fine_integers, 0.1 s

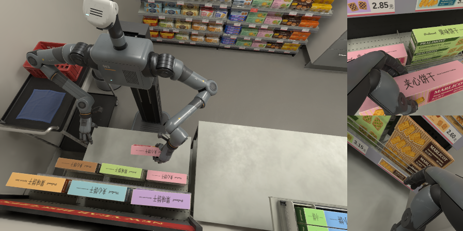R 379 -214 206, 14 1 -99, 99 6 14, 96, tips 17 -13 122, 29 105 124, 6 107 125, -18 107 121. L 439 235 297, -24 -59 -77, -93 -8 35, 45, tips 16 -13 124, 26 -76 125, 6 -75 125, -15 -75 121. Base. Camera 662 366 1254, -44 -7 -89, -18 98 1
37903,-21440,20615,20866,22201,1590,9600,1712,-1268,12182,2892,10466,12396,560,10679,12471,-1797,10677,12083,43944,23484,29674,19118,-15674,2544,4526,1644,-1348,12364,2614,-7554,12488,560,-7494,12457,-1506,-7457,12058,0,0,0

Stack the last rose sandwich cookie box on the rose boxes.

37905,-21439,20634,20860,22196,1596,9560,1722,-1282,12179,2858,10575,12392,560,10700,12467,-1764,10598,12076,45415,28735,32676,18685,-16560,3668,3053,1818,-2950,12162,2527,-6685,12355,560,-6920,12343,-1512,-7285,12021,1,0,-2
